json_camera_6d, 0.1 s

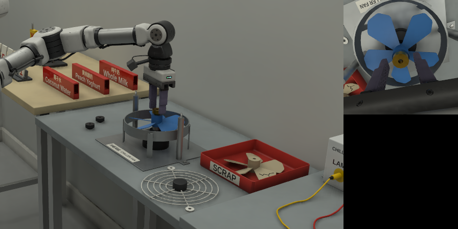R -42 -22 1710, -5 94 32, -52 -30 80, 46. Camera 667, 5 -94 -33
{"arm": {"position": [-0.042, -0.022, 1.710], "rotation": [-0.854, 0.124, -0.506, -0.518, -0.303, 0.800], "gripper": 0.046}}

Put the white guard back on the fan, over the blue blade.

{"arm": {"position": [-0.041, -0.043, 1.701], "rotation": [-0.806, 0.167, -0.568, -0.591, -0.283, 0.755], "gripper": 0.046}}
